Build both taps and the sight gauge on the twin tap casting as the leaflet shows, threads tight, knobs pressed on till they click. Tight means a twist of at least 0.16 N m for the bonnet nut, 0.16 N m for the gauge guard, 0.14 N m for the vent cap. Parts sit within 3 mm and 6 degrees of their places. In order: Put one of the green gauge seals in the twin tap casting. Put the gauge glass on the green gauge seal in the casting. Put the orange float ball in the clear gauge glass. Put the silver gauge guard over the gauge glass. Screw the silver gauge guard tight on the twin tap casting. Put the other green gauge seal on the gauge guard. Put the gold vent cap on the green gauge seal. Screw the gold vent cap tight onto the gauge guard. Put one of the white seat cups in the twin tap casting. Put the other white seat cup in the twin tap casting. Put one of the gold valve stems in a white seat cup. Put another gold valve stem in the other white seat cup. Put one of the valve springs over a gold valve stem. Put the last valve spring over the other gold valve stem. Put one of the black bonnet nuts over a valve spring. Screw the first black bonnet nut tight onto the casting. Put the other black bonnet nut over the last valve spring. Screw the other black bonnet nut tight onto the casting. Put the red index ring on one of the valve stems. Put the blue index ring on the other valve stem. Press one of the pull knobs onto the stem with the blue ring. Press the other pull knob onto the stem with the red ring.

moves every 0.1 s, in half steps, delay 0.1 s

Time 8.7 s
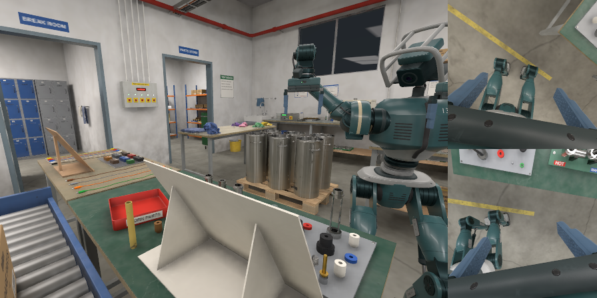C512 R577511460500600501407500537110e601469530 L670520405500600499407500537110e743478389

hold
R500502500 L500502500
Re496494503 Le502494498
Re495486505 Le501488494
Re493480505 Le501482492
Re493478505 Le501480492
Re493476505 Le501478492
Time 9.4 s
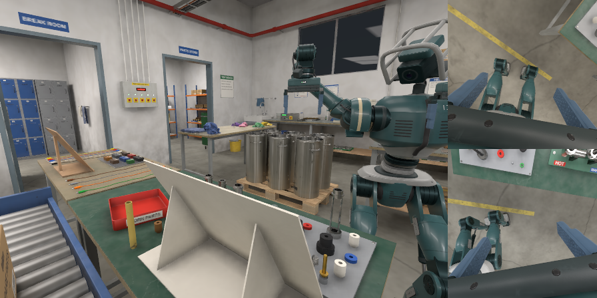C512 R577511460500600501407500537110e600467531 L670520405500600499407500537110e743476388

Re493476505 L500500500e501478492
Re493478505 Le501480492
R500498500
Re498492502 L500500500e500492498
hold
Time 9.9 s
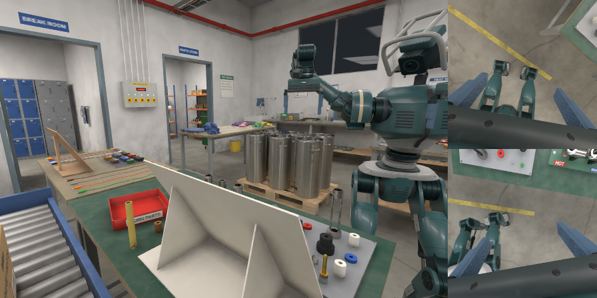C512 R577511460500600501407500537110e599462532 L670520405500600499407500537110e743471386

hold
hold
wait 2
B500499500
B501497499
B502494497
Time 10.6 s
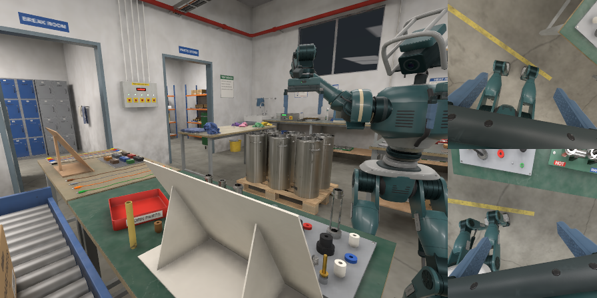C512 R577511460500600501407500537110e598461532 L670520405500600499407500537110e742470386

B503491496
R498502500 B503488495
B504486495
B504483494
B505481493
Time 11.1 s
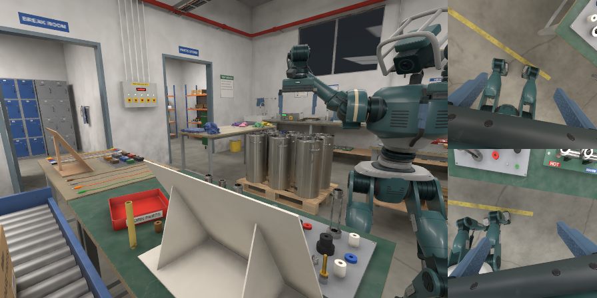C512 R571511463500600501408500538110e592461535 L663520406500600499408500538110e734470387

B505479491
B506477490
B507475490
B508473490
B508471489
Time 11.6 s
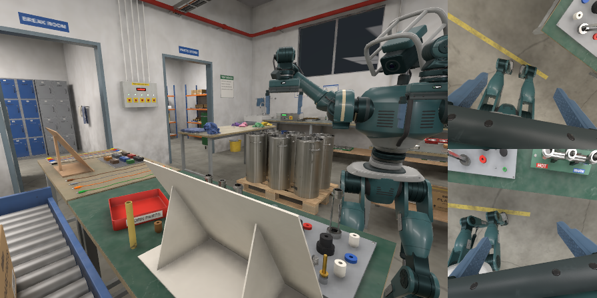C512 R560511469500600501409500541110e584461539 L650520409500600499409500541110e722470387

B508468488
B508467487
B509466486
B510464485
B510462485
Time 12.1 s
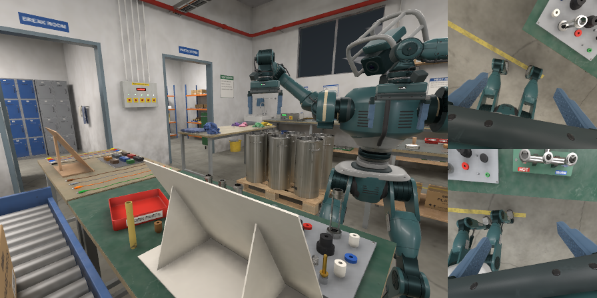C512 R540511478500600501411500545110e566461549 L628520414500600499411500545110e695470389

B510462485
B510461485
B510459484
B510459484
B511458483
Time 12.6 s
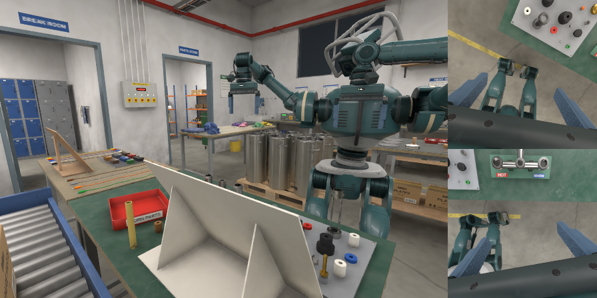C512 R519511491500600501414500550110e549461560 L603520421500600500414500550110e669470393

B511458483
B511457483
B511458484
B511458484
B511458484
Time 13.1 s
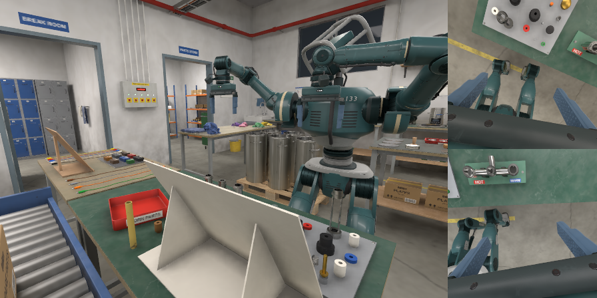C512 R499511504500600501416500555110e535461570 L579520430500600499416500555110e646470397

B511459483
B511459483
B510460484
B510461485
B510462485
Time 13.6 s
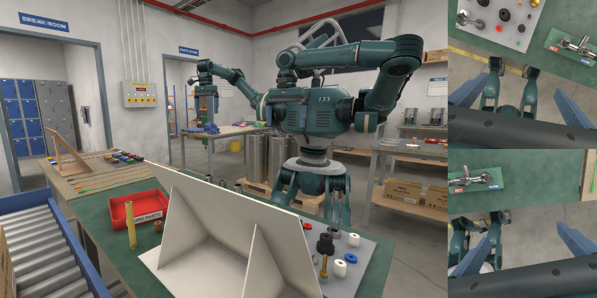C512 R477511521500600501420500560110e515461586 L551520442500600499420500560110e614470406

B510464486
B509465486
B509467487
B508468488
B508469488
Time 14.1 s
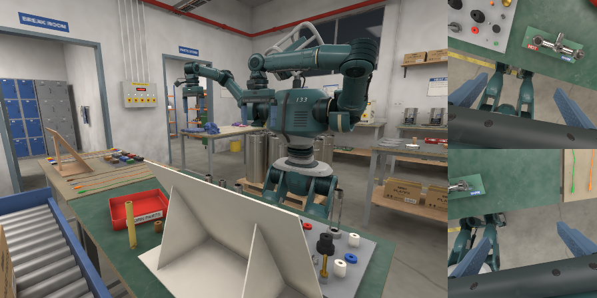C512 R460511535500600501423500564110e501461597 L530520452500600499423500564110e592470413

B507471489
B507474489
B507476490
B506478491
B505480493
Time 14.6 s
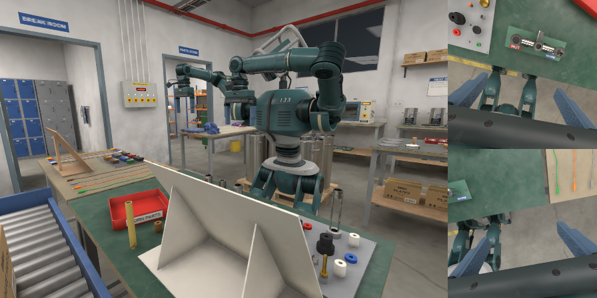C512 R449511545500600501426500567110e494461605 L516520460500600499426500567110e578470418

B505483494
B504485494
B503488495
B503490496
B502493497
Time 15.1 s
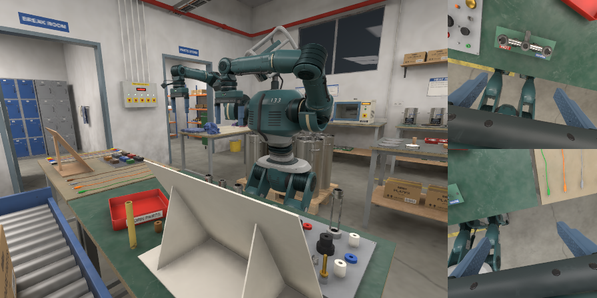C512 R441511553500600501427500569110e487461612 L506520466500600499427501569110e566470423

B501495498
hold
hold
hold
hold
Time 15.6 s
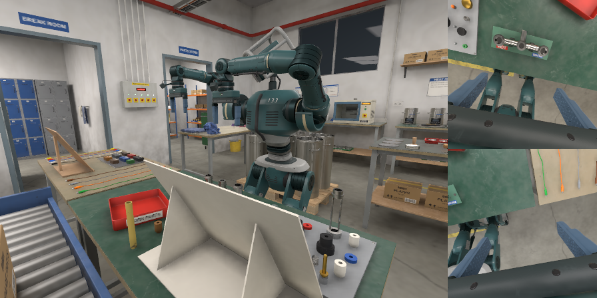C512 R439511554500600501428500569110e486461613 L504520468500600499428500569110e565470423

hold
L516504485500502500500
L535510468500504500500
L557516450500506500500
L567520440500506500500
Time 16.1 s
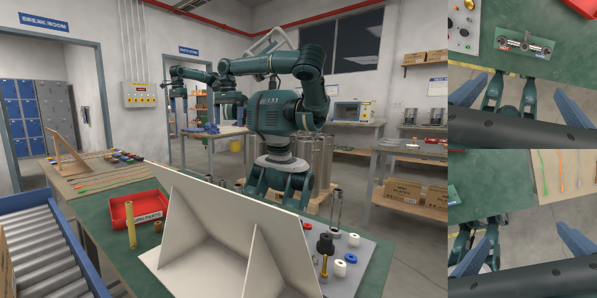C512 R439511555500600501428500569110e486461613 L508521465500600499429500570110e568471421

L576522433500506500500e592524455
L579522428e599526461
L581522428500504500500e602532467
L580522430500506498500e601538473
L581522428500506498500e605538483
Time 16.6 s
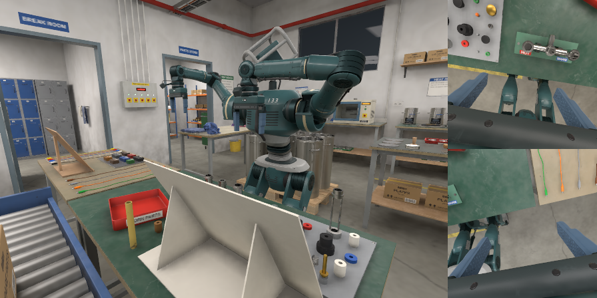C512 R439511554500600500428500569110e486461613 L527527447499600500432500573110e592478410

L581524428500506498500
L579522428
L581522426500504500500
L581522428500506500500
L582522430498506498500
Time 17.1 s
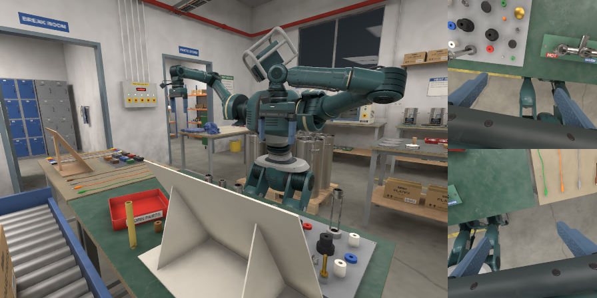C512 R439511554501600500428500569110e486461613 L548533429499600500436499577110e620490408

L576520433498506498500
L571520436
L560518444500504500500
L549514455500506500500
L535512468
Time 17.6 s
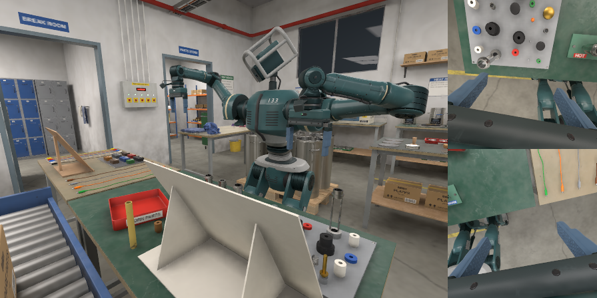C512 R439511554500600501428500569110e486461613 L569539411499600500440499580110e643502416

L523510478
L510506488
L504502497
hold
hold
hold
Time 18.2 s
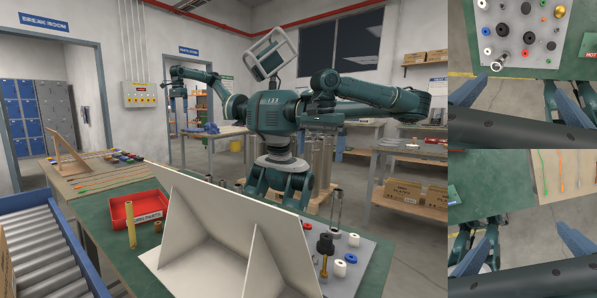C512 R439511554500600501428500569110e486461613 L573540407500600500441500581110e646504418

L493520507500498500460
L485544517500494500460
L478568526500492498460
L473582533500492500460e487502492
L470594537500492500460e482500487
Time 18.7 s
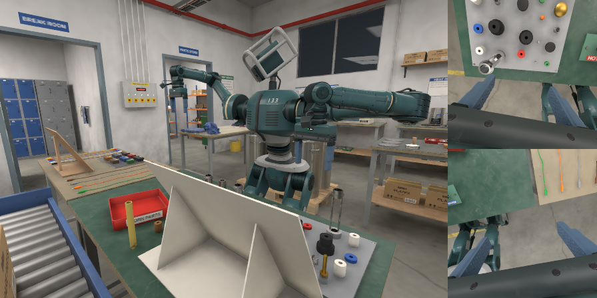C512 R439511554500600501428500569110e486461613 L570551411501600500438500578082e644504417

L468596538500492502460
L468600540500492500463
L468600540500492500500
L470594537500492502500
L471586533500492502500
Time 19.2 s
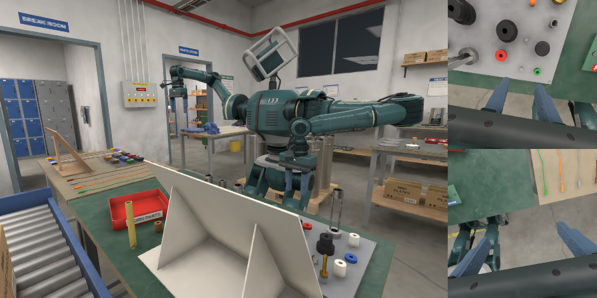C512 R439511554500600501428500569110e486461613 L562576421501600500432501574037e636506412

L476574528500492502500
L482562523500492500500
L486544516500494500500
L491530510
L497516505
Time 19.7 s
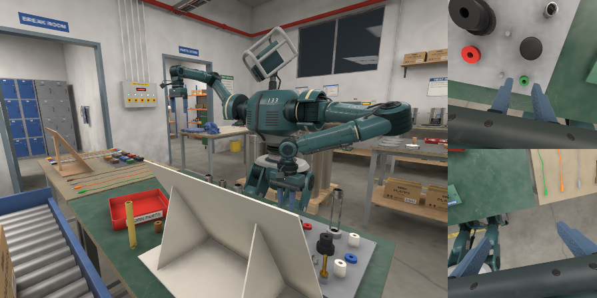C512 R439511554500600501428500569110e486461613 L557593427501600500428500569032e624512407

hold
hold
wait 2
L498510500e493496497
L498518500
L500520500
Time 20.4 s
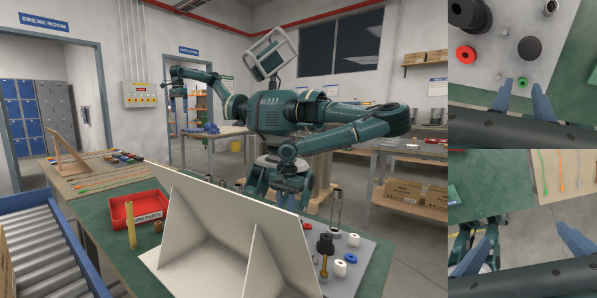C512 R439511554500600501428500569110e486461613 L556595427500600500428500569032e623513407

L500514500
L500508500
hold
hold
L500500500500498500480
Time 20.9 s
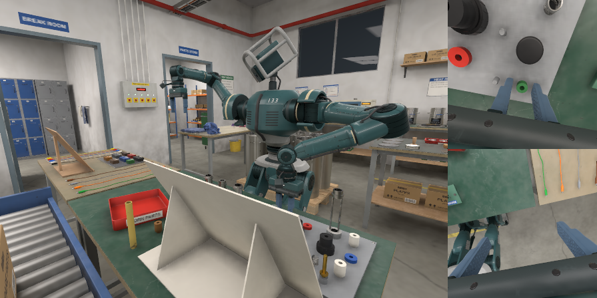C512 R439511554500600501428500569110e486461613 L556598427500600500428500569032e622514406

hold
hold
hold
hold
hold
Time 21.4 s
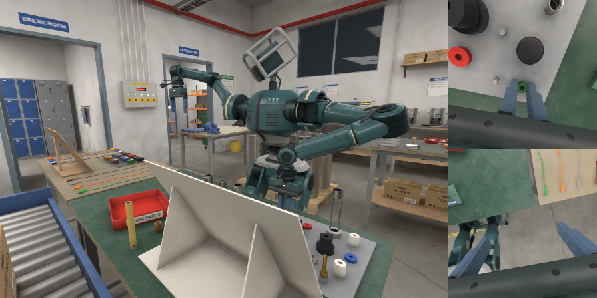C512 R439511554500600501428500569110e486461613 L556598427500600500427500569015e622514406

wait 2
L500476500
L498450502
L489426506
L478416512
L459418521500502500500
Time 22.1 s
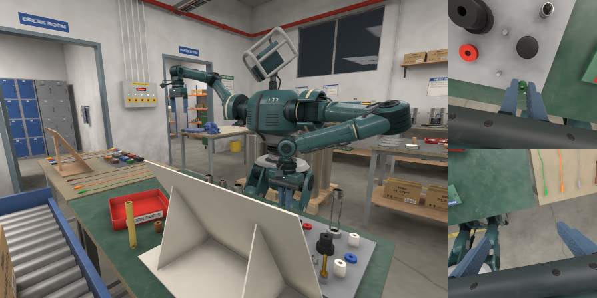C512 R439511554500600501428500569110e486461613 L555589428500600500427500569015e623511407

L442428532
L426448541e408468483
L413466549
L403480552
L402490555
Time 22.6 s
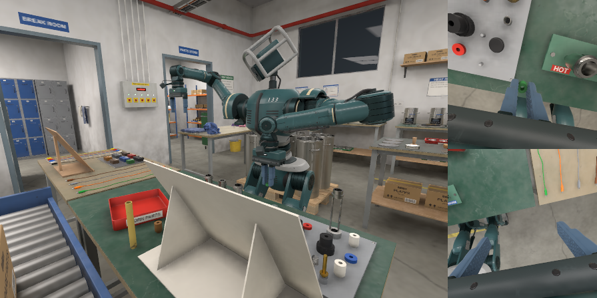C512 R439511554500600501428500569110e486460613 L539572436500600500428500569015e605503403

L402492555
L403492552
L407494550e396496531
L414496546e408492535
L426500541e426498532
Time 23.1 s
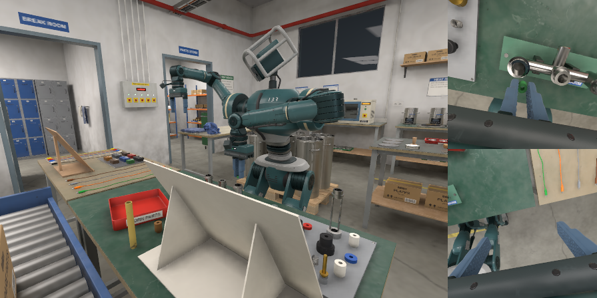C512 R439511554500600501428500569110e486461613 L512570451501600500428501569015e569502410

L440504532
L461514523
L478518512
L490512504
hold
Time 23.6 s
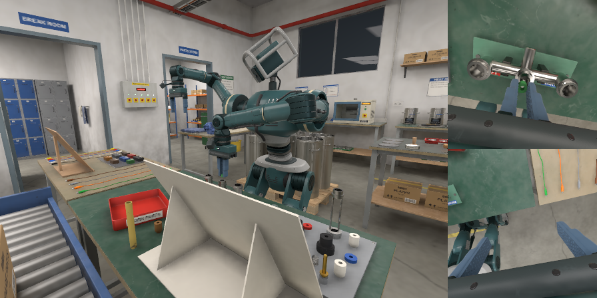C512 R439511554500600501428500569110e486462613 L500573458500600499428500569015e560504415

hold
hold
L500500500
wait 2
L500508502
L499516504
L499516504
L500508502
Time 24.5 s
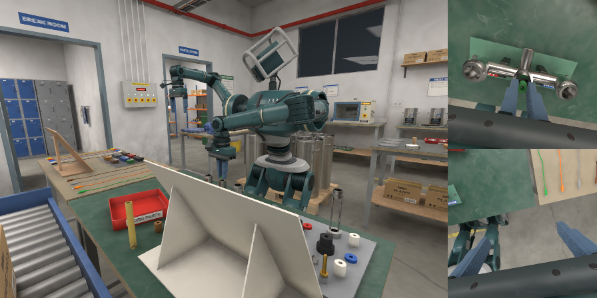C512 R439511554500600501428500569110e486462613 L500575458500600500428500569015e559506415

L500504500
L500504498500502500500
L498504498500514500500
L498504498500530500500
L500504500500538500500
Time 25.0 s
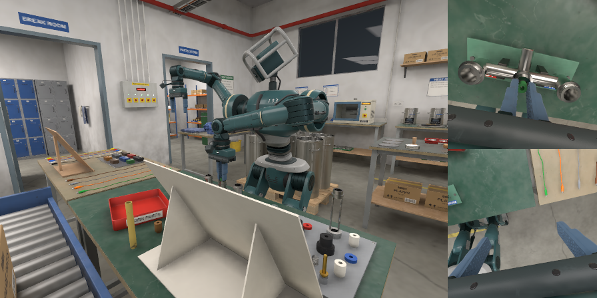C512 R439511554500600501428500569110e486462613 L500576458500600500431500572015e559506415

L500502500500538500500
L500502500500538500500
L500500500500536500500
L500500500500524500500
hold
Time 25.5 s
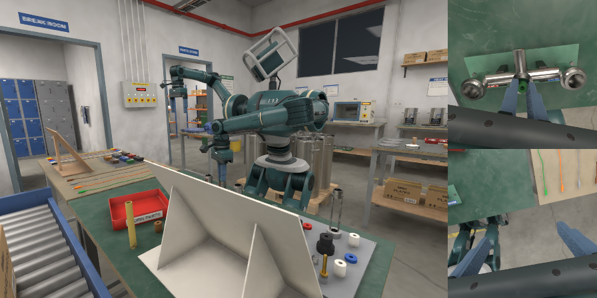C512 R439511554500600501428500569110e486462613 L500576458500600500461500592015e559507415

hold
L500500500500500500511
hold
hold
hold
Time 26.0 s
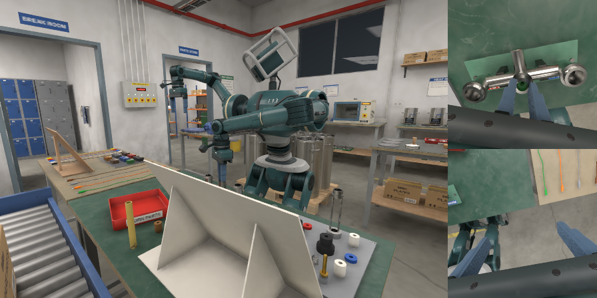C512 R439511554500600501428500569110e486462613 L500576458500600500462500593024e559507415

hold
hold
L503478495500496500500
L506456487500492500506
L514446463500490500500
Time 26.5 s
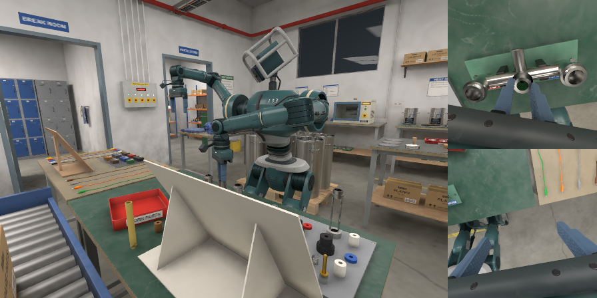C512 R439511554500600501428500569110e486462613 L500575458500600500462500592026e559506415

L525452441500488500500
L535462415500486500500
L540474400500486500500
L543482394500488500500e579488473
L545488391500488500500
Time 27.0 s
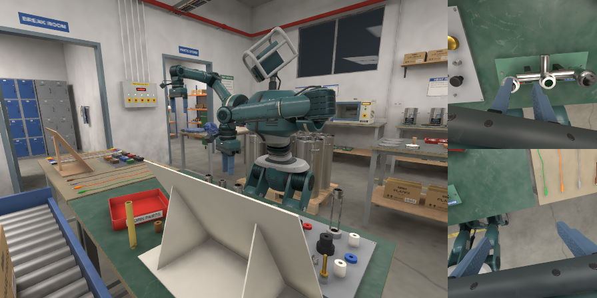C512 R439511554500600501428500569110e486461613 L508564438500600500451500587032e578500407

L545490391500488500500
L543492394500488498500
L543490392500486498500
L545490391500486500500
L545490391498488500500
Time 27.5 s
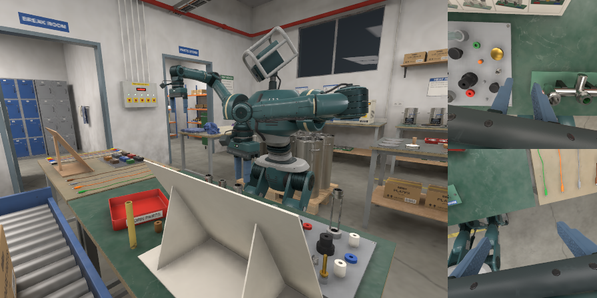C512 R439511554500600501428500569110e486461613 L520561410500600500441500581032e596501404

L543490394498488500500
L542490398500488500500e533494501
L539492402500486500500
L533498416498486500500
L527506431498488498500
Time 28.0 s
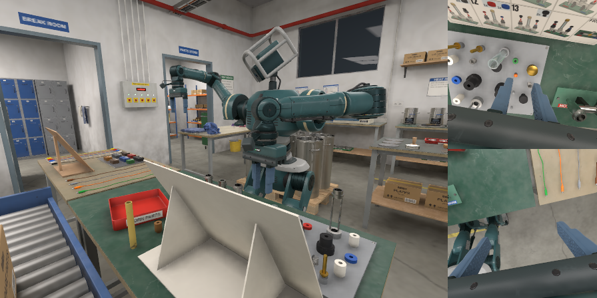C512 R439511554500600501428500569110e486461613 L530558386500600501433499574032e603500403

L519514452500492498500
L512516472500494500500
L504512489
hold
hold
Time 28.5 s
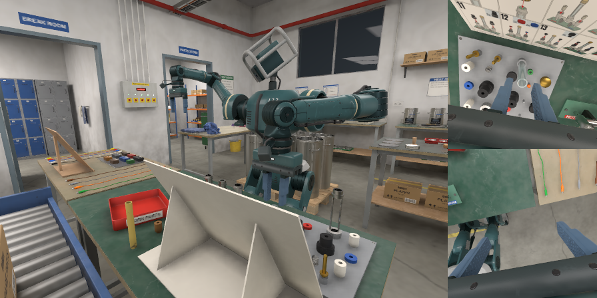C512 R439511554500600501428500569110e486461613 L534561375500600500428500569032e604502403

hold
hold
L500516500
L502534500
L502542500
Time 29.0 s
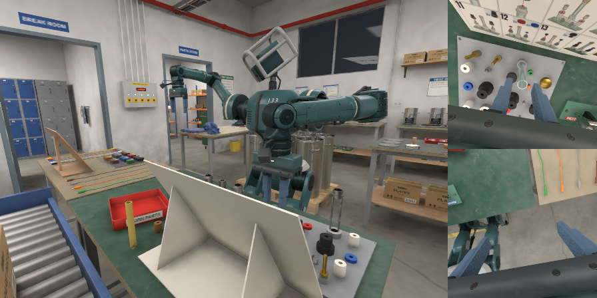C512 R439511554500600501428500569110e486461613 L534565375500600500428500569032e604504403

L500538500
L500528500
L500518500
hold
L500504500
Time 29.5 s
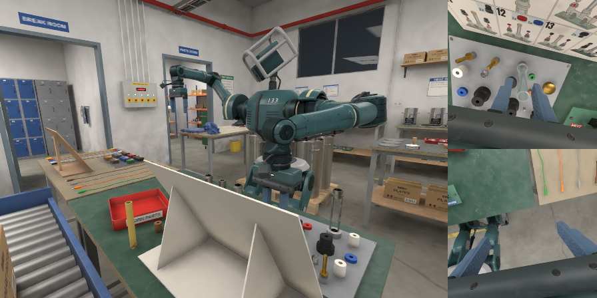C512 R439511554500600501428500569110e486461613 L535571375500600500428500569032e603506403

hold
L500500500500500500478
hold
hold
hold
hold
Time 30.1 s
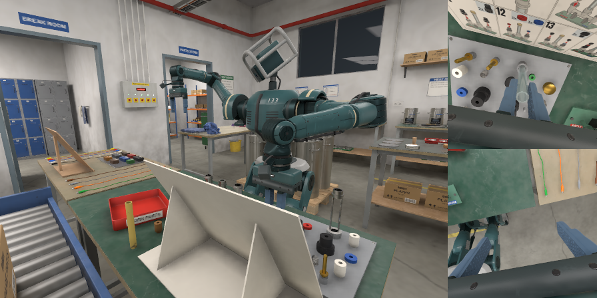C512 R439511554500600501428500569110e486461613 L534571375500600500428500569017e603506403

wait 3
L500476500
L498452502
L496434511
L490434526
L478438552
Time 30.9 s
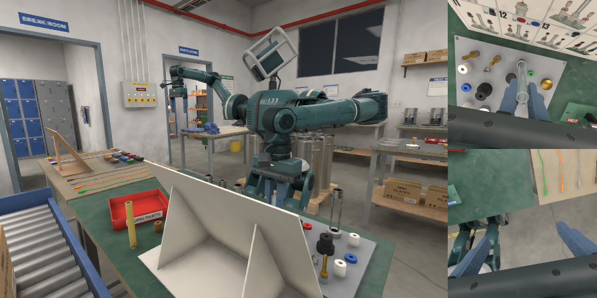C512 R439511554500600501428500569110e486461613 L534561376500600500428500569017e604502403

L468446576e486470502
L461458594e482472503
L460470602e474480502
L458478604e468482503
L458480604
